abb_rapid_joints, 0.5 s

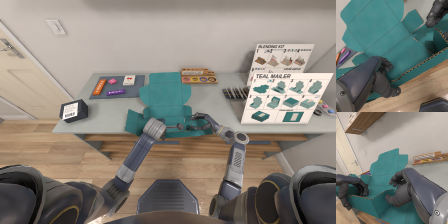R joints 26 0 2 91 82 -77 -32, 453 -145 62, 12 89 -43, 93 6 37, 33, tips 14 22 124, 21 70 125, 4 70 125, -13 71 121, -27 73 109. L joints -15 10 -21 109 -14 -91 37, 414 26 19, -8 -6 -99, -100 -5 8, 61, tips 15 -8 124, 21 -86 125, 4 -83 124, -12 -77 122, -27 -79 109. Torso joints 553. Base. Head 0 52. Camera 106 -1 608, 61 0 -79, 0 -100 0
T_ROB_R: MoveAbsJ [25.7,0.3,2.2,90.6,82.4,-77.1,-31.7], vmax, fine, tool0;
T_ROB_R: g_MoveTo 32.6;
T_ROB_R: Set_thumb [14.0,22.3,124.4];
T_ROB_R: Set_index [20.9,69.9,125.4];
T_ROB_R: Set_middle [3.7,69.9,125.3];
T_ROB_R: Set_ring [-12.6,70.7,121.4];
T_ROB_R: Set_little [-27.4,72.7,108.9];
T_ROB_L: MoveAbsJ [-15.4,10.2,-20.9,108.7,-14.2,-90.9,37.5], vmax, fine, tool0;
T_ROB_L: g_MoveTo 61.2;
T_ROB_L: Set_thumb [15.3,-8.2,124.2];
T_ROB_L: Set_index [20.9,-85.6,124.7];
T_ROB_L: Set_middle [4.2,-83.2,123.7];
T_ROB_L: Set_ring [-12.2,-77.1,121.9];
T_ROB_L: Set_little [-27.4,-79.5,109.2];
Set_torso [553.3];
Set_base [0.0,0.0,0.0];
Set_head [0.0,52.0];

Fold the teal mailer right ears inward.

T_ROB_R: MoveAbsJ [21.8,-5.1,-1.7,95.3,82.1,-69.1,-31.2], vmax, fine, tool0;
T_ROB_R: g_MoveTo 31.5;
T_ROB_R: Set_thumb [15.0,23.3,124.5];
T_ROB_R: Set_index [20.9,70.0,125.4];
T_ROB_R: Set_middle [3.7,69.6,125.3];
T_ROB_R: Set_ring [-12.7,70.9,121.5];
T_ROB_R: Set_little [-27.4,72.4,109.1];
T_ROB_L: MoveAbsJ [-15.2,10.1,-20.6,107.4,-12.6,-91.6,37.4], vmax, fine, tool0;
T_ROB_L: g_MoveTo 58.0;
T_ROB_L: Set_thumb [15.1,-9.3,124.3];
T_ROB_L: Set_index [20.8,-83.0,125.1];
T_ROB_L: Set_middle [4.1,-80.0,125.0];
T_ROB_L: Set_ring [-12.2,-76.9,121.8];
T_ROB_L: Set_little [-27.3,-79.6,109.1];
Set_base [0.0,0.1,0.0];
Set_head [-0.1,52.0];
